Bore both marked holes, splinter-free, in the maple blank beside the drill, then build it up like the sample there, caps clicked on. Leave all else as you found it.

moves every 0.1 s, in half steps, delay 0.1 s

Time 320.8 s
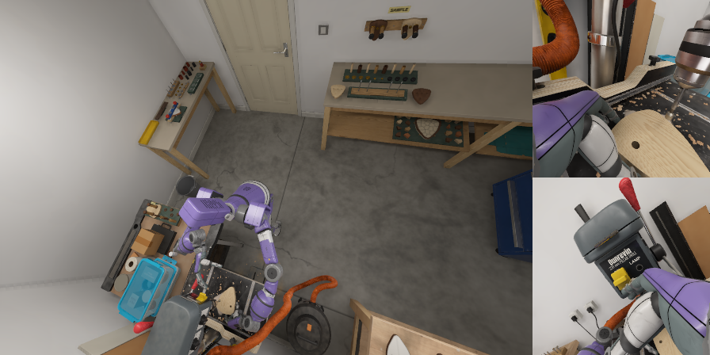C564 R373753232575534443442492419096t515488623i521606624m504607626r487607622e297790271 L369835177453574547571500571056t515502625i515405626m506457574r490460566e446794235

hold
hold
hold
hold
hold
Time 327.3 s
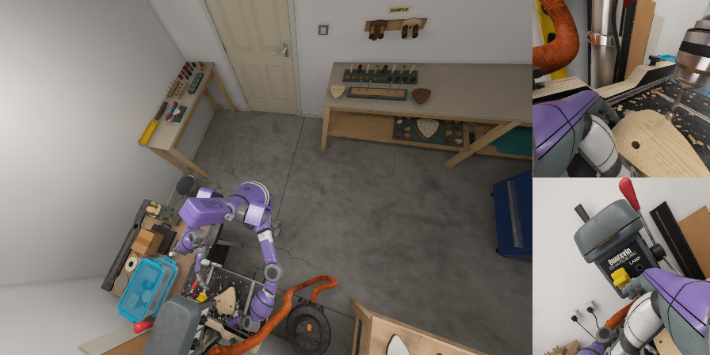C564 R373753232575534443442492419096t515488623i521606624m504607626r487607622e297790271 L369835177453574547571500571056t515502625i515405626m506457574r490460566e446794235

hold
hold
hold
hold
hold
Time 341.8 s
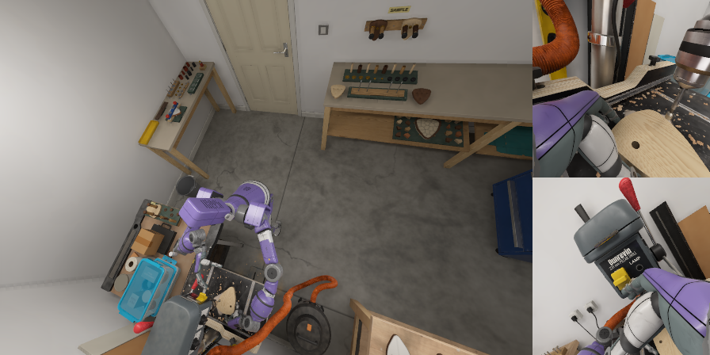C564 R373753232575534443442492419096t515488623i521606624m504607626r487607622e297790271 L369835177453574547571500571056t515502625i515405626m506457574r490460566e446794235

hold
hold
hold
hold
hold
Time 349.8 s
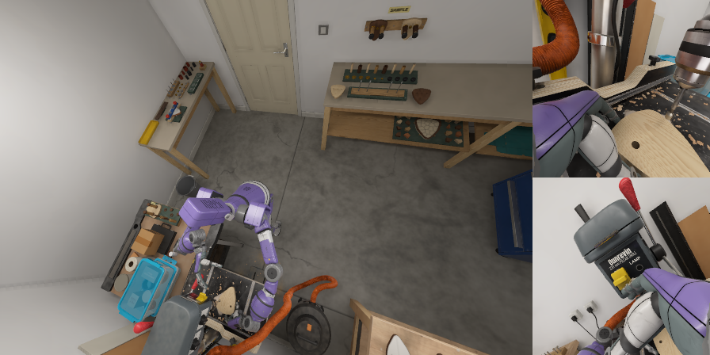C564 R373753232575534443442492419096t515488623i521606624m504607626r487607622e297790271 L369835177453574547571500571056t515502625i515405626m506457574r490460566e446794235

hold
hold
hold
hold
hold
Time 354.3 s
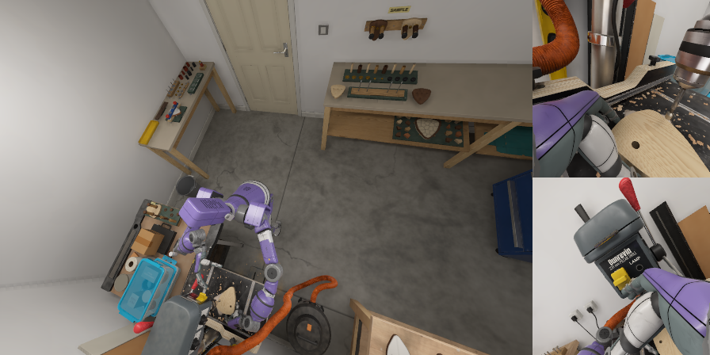C564 R373753232575534443442492419096t515488623i521606624m504607626r487607622e297790271 L369835177453574547571500571056t515502625i515405626m506457574r490460566e446794235

hold
hold
hold
hold
hold
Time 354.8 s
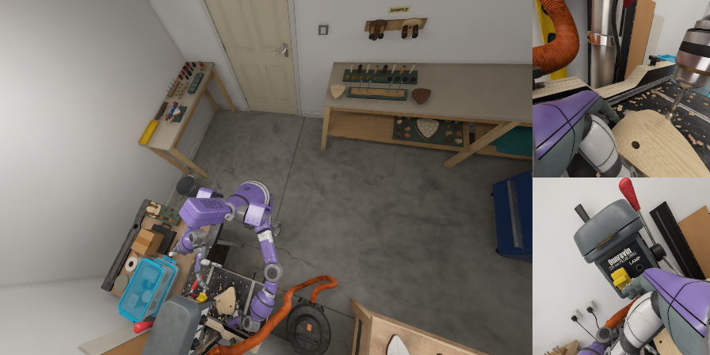C564 R373753232575534443442492419096t515488623i521606624m504607626r487607622e297790271 L369835177453574547571500571056t515502625i515405626m506457574r490460566e446794235

hold
hold
hold
hold
hold
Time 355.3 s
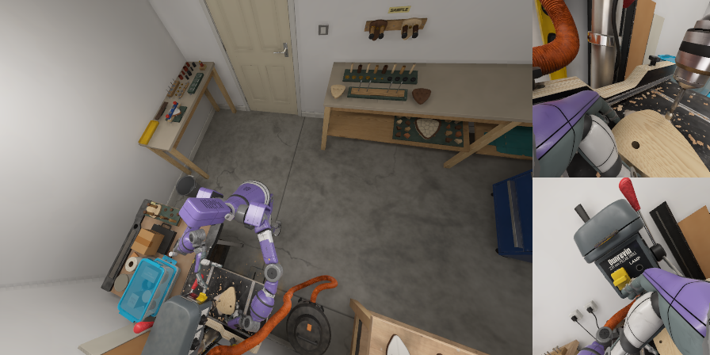C564 R373753232575534443442492419096t515488623i521606624m504607626r487607622e297790271 L369835177453574547571500571056t515502625i515405626m506457574r490460566e446794235

hold
hold
hold
hold
hold
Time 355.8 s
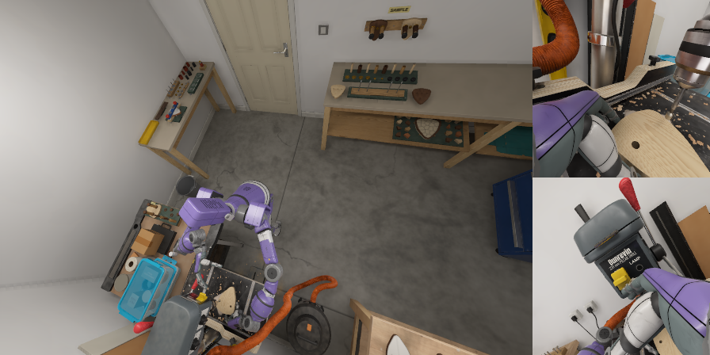C564 R373753232575534443442492419096t515488623i521606624m504607626r487607622e297790271 L369835177453574547571500571056t515502625i515405626m506457574r490460566e446794235

hold
hold
hold
hold
hold
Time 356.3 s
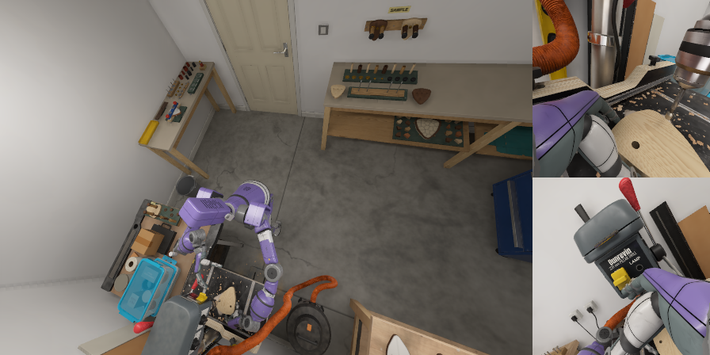C564 R373753232575534443442492419096t515488623i521606624m504607626r487607622e297790271 L369835177453574547571500571056t515502625i515405626m506457574r490460566e446794235

hold
hold
hold
hold
hold
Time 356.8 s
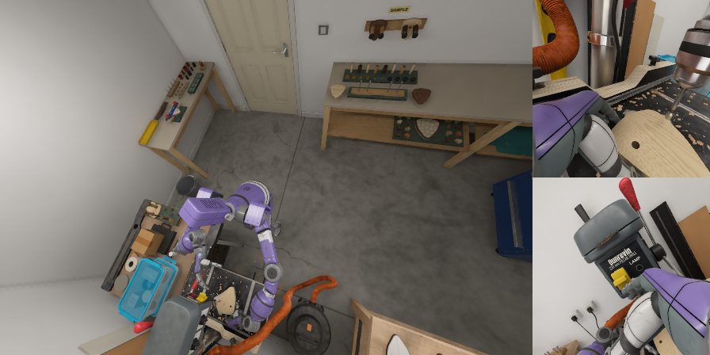C564 R373753232575534443442492419096t515488623i521606624m504607626r487607622e297790271 L369835177453574547571500571056t515502625i515405626m506457574r490460566e446794235

hold
hold
hold
hold
L499500506500498500500
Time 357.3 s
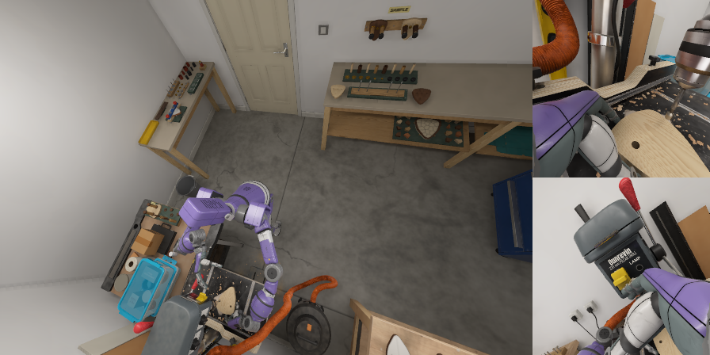C564 R373753232575534443442492419096t515488623i521606624m504607626r487607622e297790271 L369835177453574547571500571056t515502625i515405626m506457574r490460566e446794235

L498500511
L497500513500498500500
L496500511
hold
hold
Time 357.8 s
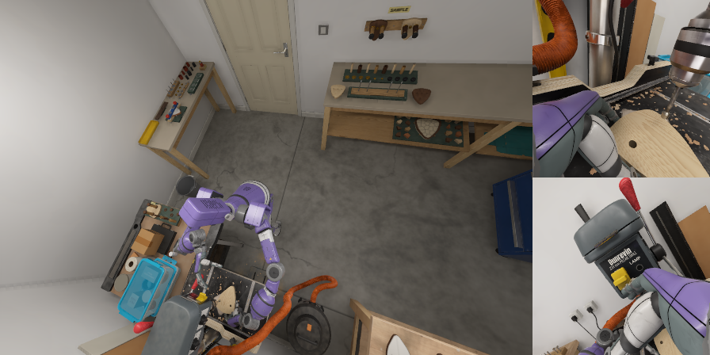C564 R373753232575534443442492419096t515488623i521606624m504607626r487607622e297790271 L369835180452574547570500572057t515502625i515404626m506457574r490460566e449794236

L502500498
L503500497
hold
hold
hold
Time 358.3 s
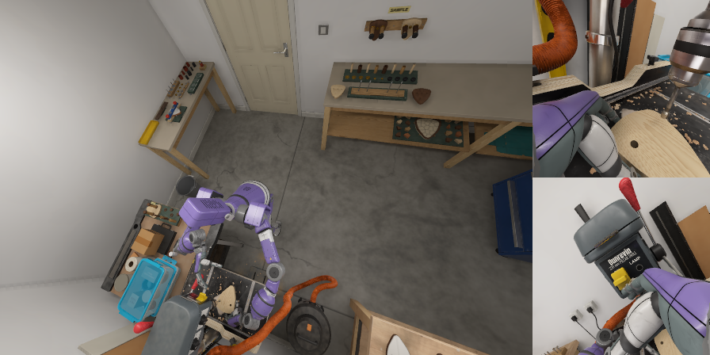C564 R373753232575534443442492419096t515488623i521606624m504607626r487607622e297790271 L369835180452574547570500572057t515502625i515404626m506457574r490460566e449794236

hold
hold
hold
hold
hold
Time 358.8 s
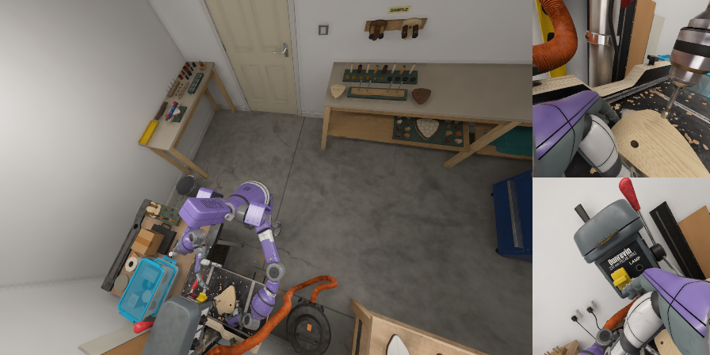C564 R373753232575534443442492419096t515488623i521606624m504607626r487607622e297790271 L369835180452574547570500572057t515502625i515404626m506457574r490460566e449794236

hold
hold
hold
hold
hold
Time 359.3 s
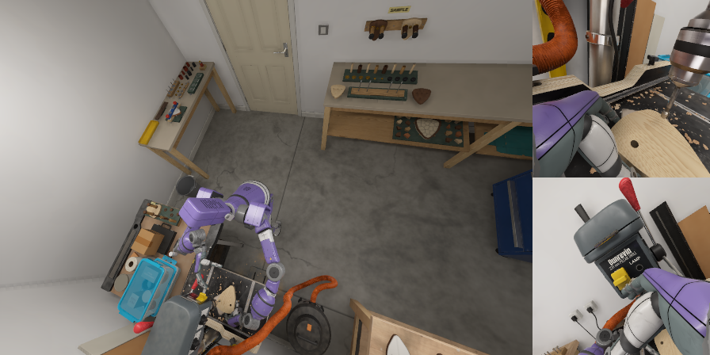C564 R373753232575534443442492419096t515488623i521606624m504607626r487607622e297790271 L369835180452574547570500572057t515502625i515404626m506457574r490460566e449794236

hold
hold
hold
hold
hold
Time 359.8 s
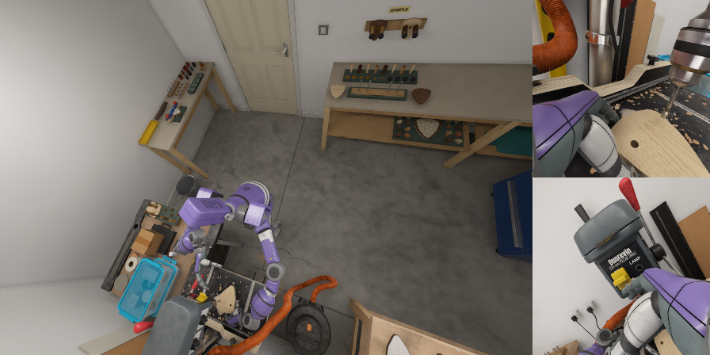C564 R373753232575534443442492419096t515488623i521606624m504607626r487607622e297790271 L369835180452574547570500572057t515502625i515404626m506457574r490460566e449794236

hold
hold
hold
hold
hold
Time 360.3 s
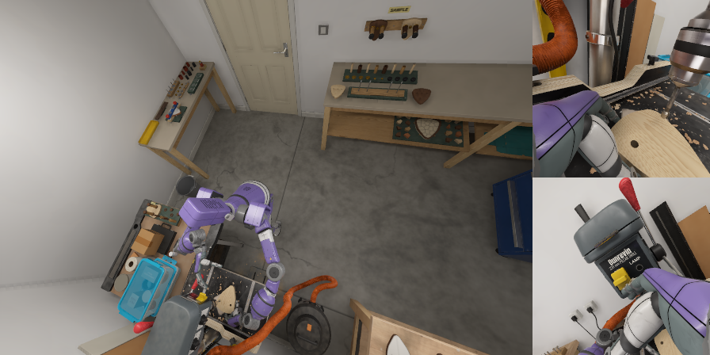C564 R373753232575534443442492419096t515488623i521606624m504607626r487607622e297790271 L369835180452574547570500572057t515502625i515404626m506457574r490460566e449794236

hold
hold
hold
hold
hold
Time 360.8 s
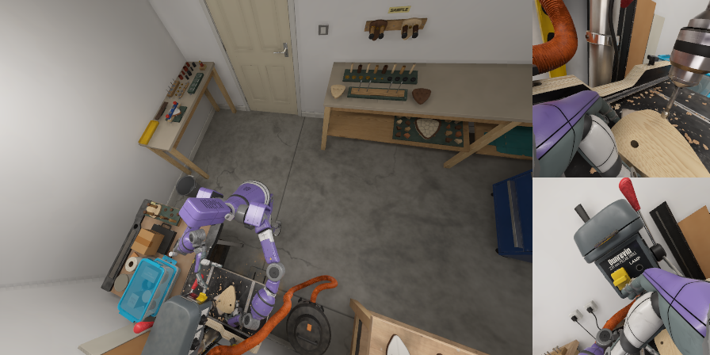C564 R373753232575534443442492419096t515488623i521606624m504607626r487607622e297790271 L369835180452574547570500572057t515502625i515404626m506457574r490460566e449794236

hold
hold
hold
hold
hold
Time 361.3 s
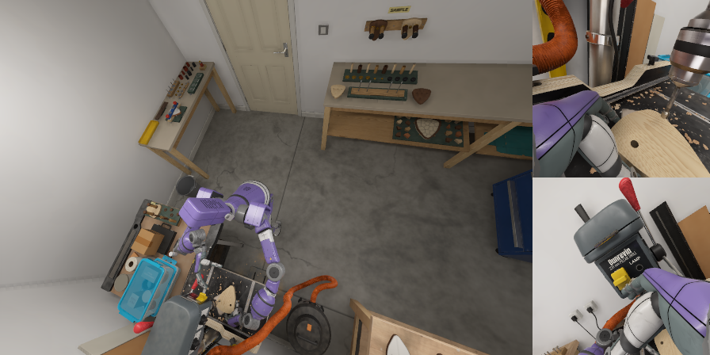C564 R373753232575534443442492419096t515488623i521606624m504607626r487607622e297790271 L369835180452574547570500572057t515502625i515404626m506457574r490460566e449794236

hold
hold
hold
hold
hold
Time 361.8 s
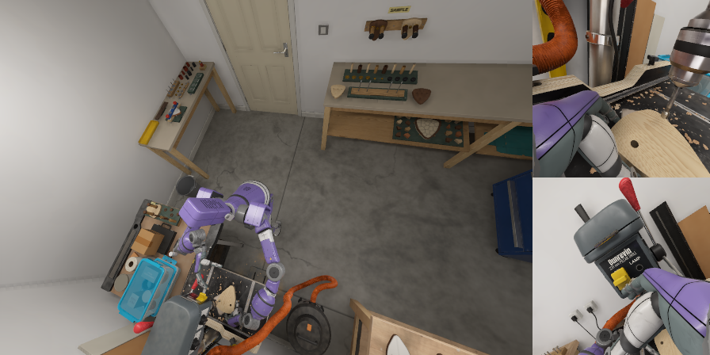C564 R373753232575534443442492419096t515488623i521606624m504607626r487607622e297790271 L369835180452574547570500572057t515502625i515404626m506457574r490460566e449794236

hold
hold
hold
hold
hold
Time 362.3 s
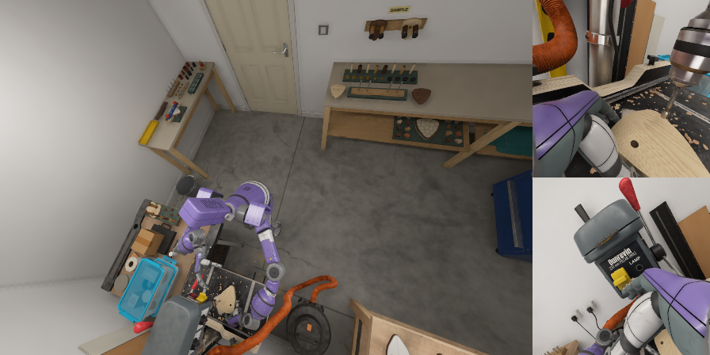C564 R373753232575534443442492419096t515488623i521606624m504607626r487607622e297790271 L369835180452574547570500572057t515502625i515404626m506457574r490460566e449794236

hold
hold
hold
hold
hold
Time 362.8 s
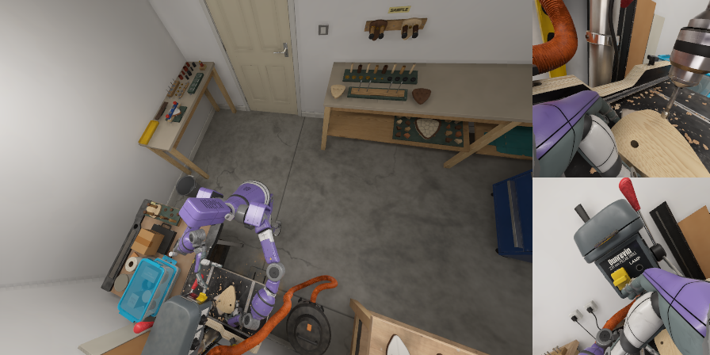C564 R373753232575534443442492419096t515488623i521606624m504607626r487607622e297790271 L369835180452574547570500572057t515502625i515404626m506457574r490460566e449794236

hold
hold
hold
hold
hold
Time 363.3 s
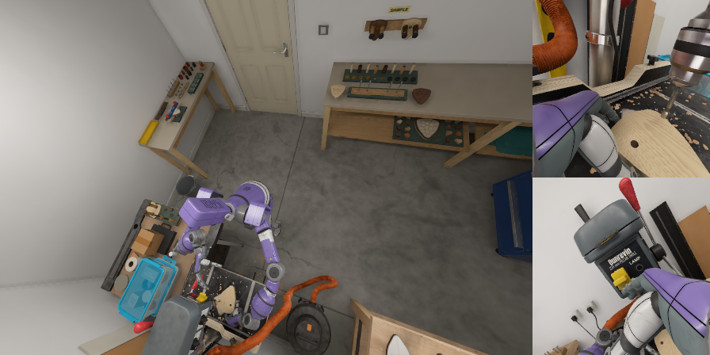C564 R373753232575534443442492419096t515488623i521606624m504607626r487607622e297790271 L369835180452574547570500572057t515502625i515404626m506457574r490460566e449794236

hold
hold
hold
hold
hold
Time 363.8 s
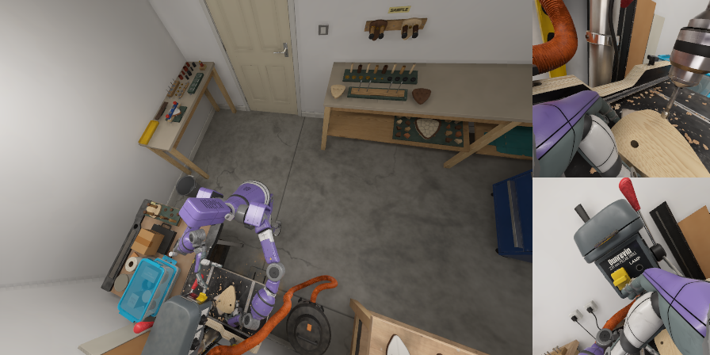C564 R373753232575534443442492419096t515488623i521606624m504607626r487607622e297790271 L369835180452574547570500572057t515502625i515404626m506457574r490460566e449794236

hold
hold
L498500500
L495500503
hold
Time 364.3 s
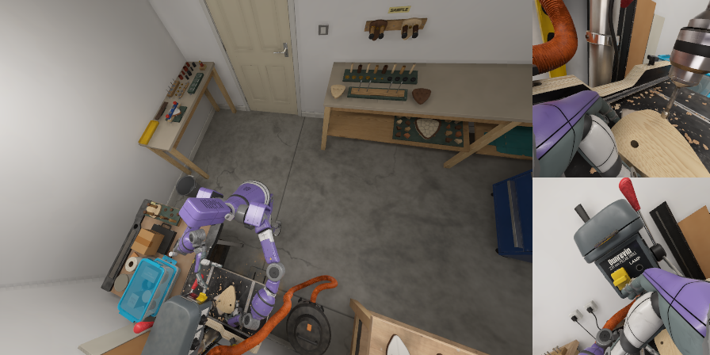C564 R373753232575534443442492419096t515488623i521606624m504607626r487607622e297790271 L369835180452574547570500572057t515502625i515404626m506457574r490460566e449794236

hold
L502500500
L503500497
hold
hold
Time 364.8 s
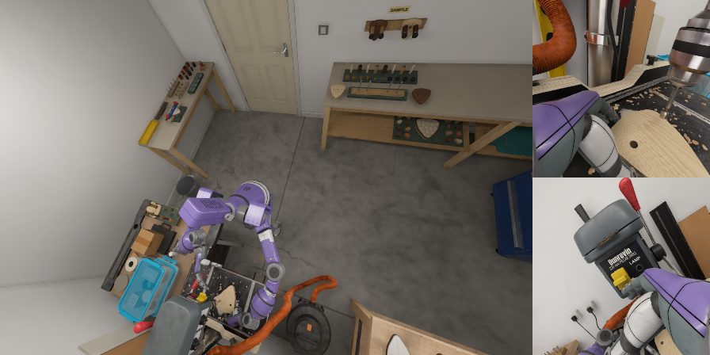C564 R373753232575534443442492419096t515488623i521606624m504607626r487607622e297790271 L369835180452574547570500572057t515502625i515404626m506457574r490460566e449794236

hold
hold
hold
hold
hold
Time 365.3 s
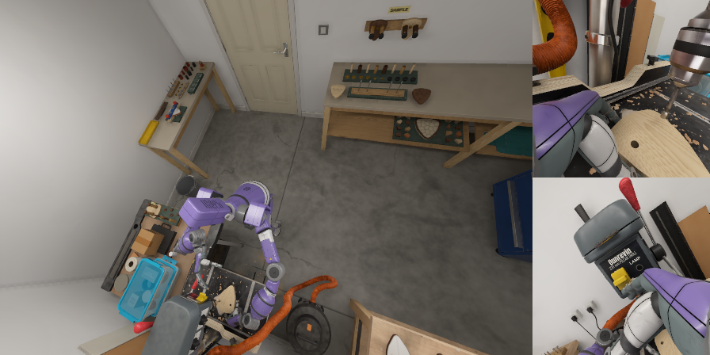C564 R373753232575534443442492419096t515488623i521606624m504607626r487607622e297790271 L369835180452574547570500572057t515502625i515404626m506457574r490460566e449794236

hold
hold
hold
hold
hold
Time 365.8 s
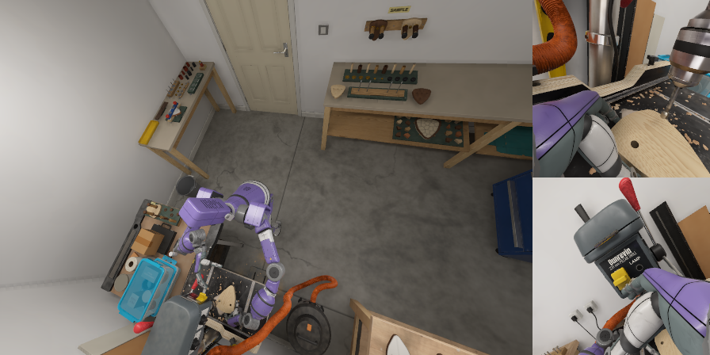C564 R373753232575534443442492419096t515488623i521606624m504607626r487607622e297790271 L369835180452574547570500572057t515502625i515404626m506457574r490460566e449794236

hold
hold
hold
hold
hold
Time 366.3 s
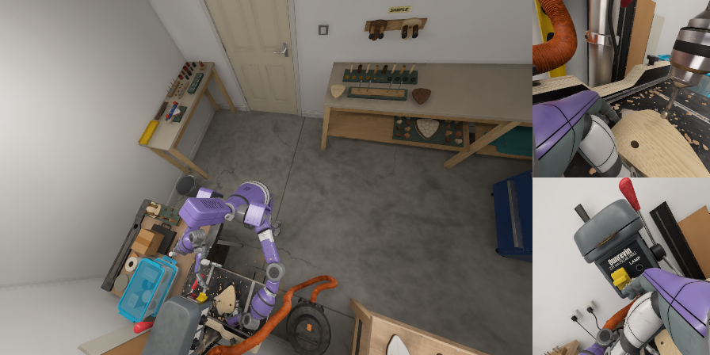C564 R373753232575534443442492419096t515488623i521606624m504607626r487607622e297790271 L369835180452574547570500572057t515502625i515404626m506457574r490460566e449794236

hold
hold
hold
hold
hold
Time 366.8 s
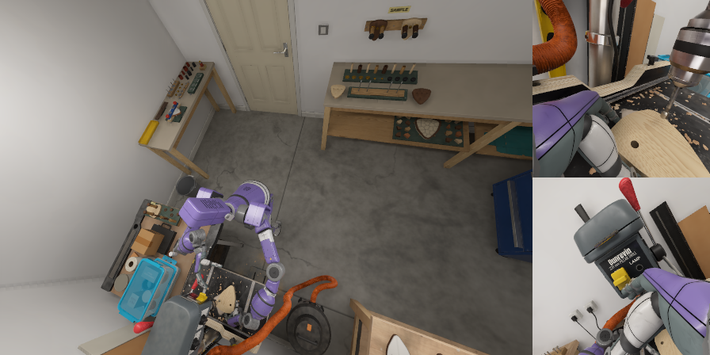C564 R373753232575534443442492419096t515488623i521606624m504607626r487607622e297790271 L369835180452574547570500572057t515502625i515404626m506457574r490460566e449794236

hold
hold
hold
hold
hold
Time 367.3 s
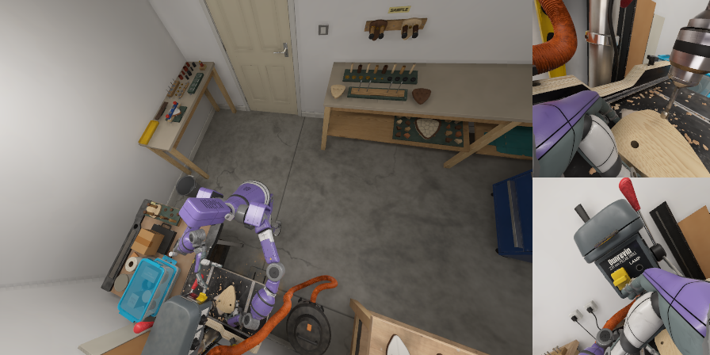C564 R373753232575534443442492419096t515488623i521606624m504607626r487607622e297790271 L369835180452574547570500572057t515502625i515404626m506457574r490460566e449794236

hold
hold
hold
hold
hold
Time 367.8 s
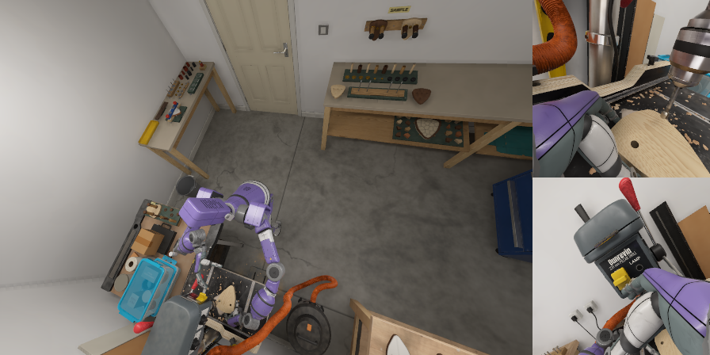C564 R373753232575534443442492419096t515488623i521606624m504607626r487607622e297790271 L369835180452574547570500572057t515502625i515404626m506457574r490460566e449794236

hold
hold
hold
hold
hold
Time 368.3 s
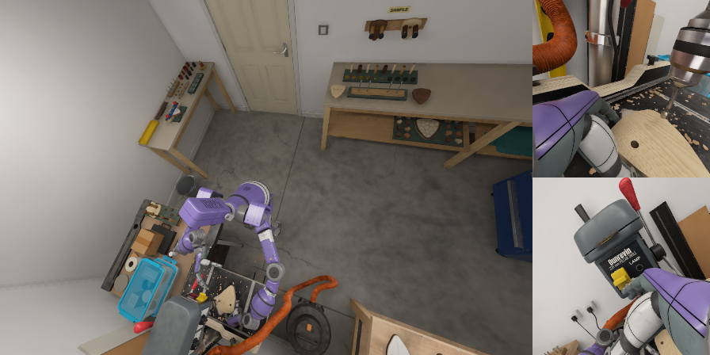C564 R373753232575534443442492419096t515488623i521606624m504607626r487607622e297790271 L369835180452574547570500572057t515502625i515404626m506457574r490460566e449794236

hold
hold
hold
hold
hold
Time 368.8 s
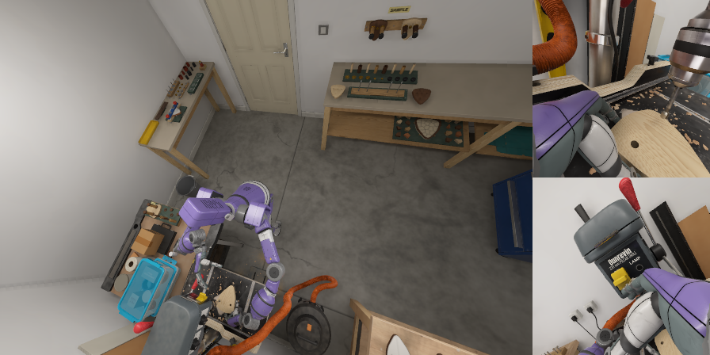C564 R373753232575534443442492419096t515488623i521606624m504607626r487607622e297790271 L369835180452574547570500572057t515502625i515404626m506457574r490460566e449794236

hold
hold
hold
hold
hold
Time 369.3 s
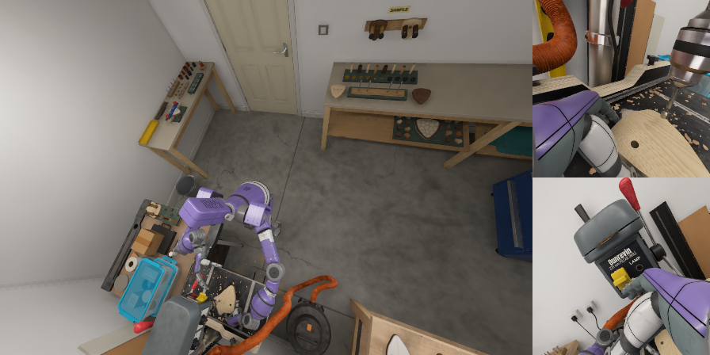C564 R373753232575534443442492419096t515488623i521606624m504607626r487607622e297790271 L369835180452574547570500572057t515502625i515404626m506457574r490460566e449794236

hold
hold
hold
hold
hold
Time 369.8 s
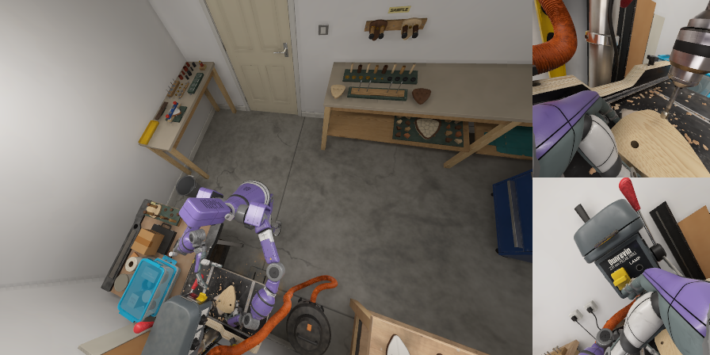C564 R373753232575534443442492419096t515488623i521606624m504607626r487607622e297790271 L369835180452574547570500572057t515502625i515404626m506457574r490460566e449794236

hold
hold
hold
hold
hold
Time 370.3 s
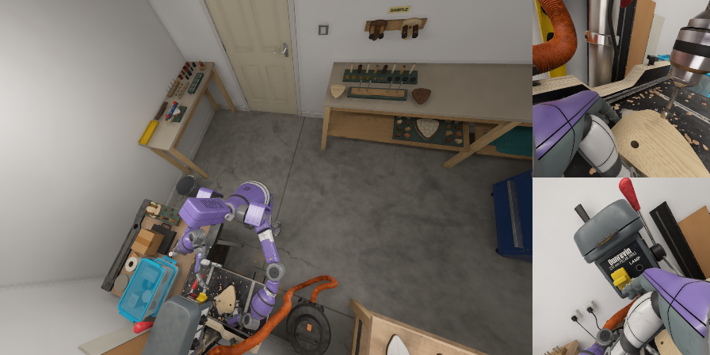C564 R373753232575534443442492419096t515488623i521606624m504607626r487607622e297790271 L369835180452574547570500572057t515502625i515404626m506457574r490460566e449794236

hold
hold
hold
hold
hold
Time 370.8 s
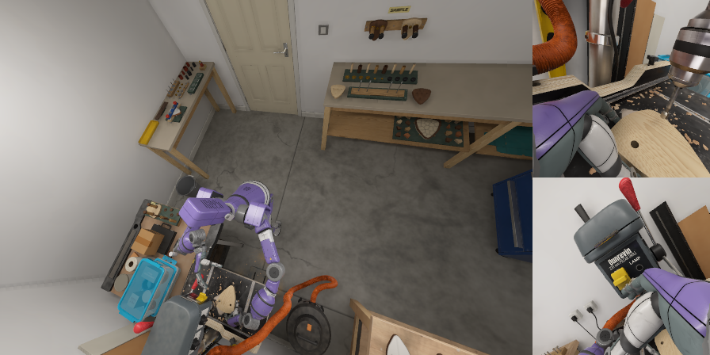C564 R373753232575534443442492419096t515488623i521606624m504607626r487607622e297790271 L369835180452574547570500572057t515502625i515404626m506457574r490460566e449794236

hold
hold
hold
hold
hold
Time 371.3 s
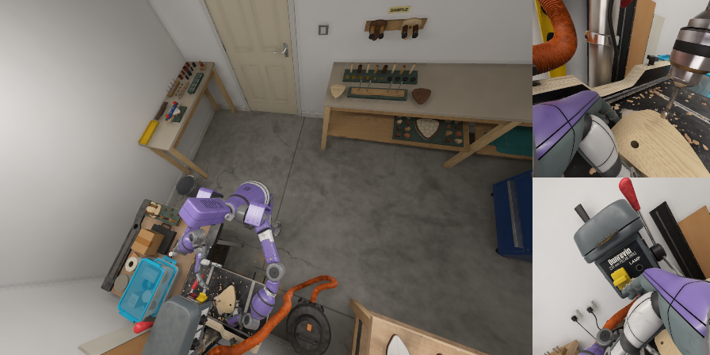C564 R373753232575534443442492419096t515488623i521606624m504607626r487607622e297790271 L369835180452574547570500572057t515502625i515404626m506457574r490460566e449794236

hold
hold
hold
hold
hold
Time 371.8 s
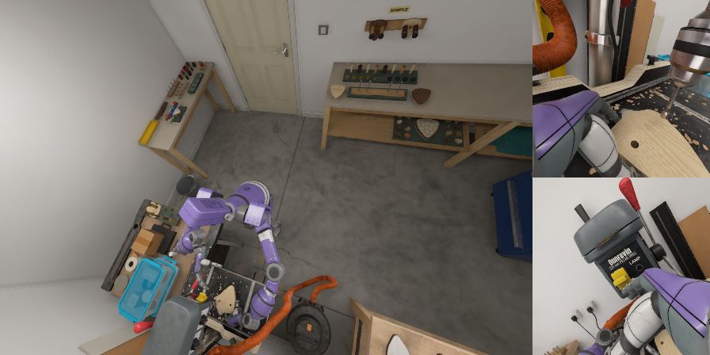C564 R373753232575534443442492419096t515488623i521606624m504607626r487607622e297790271 L369835180452574547570500572057t515502625i515404626m506457574r490460566e449794236

hold
hold
hold
hold
hold
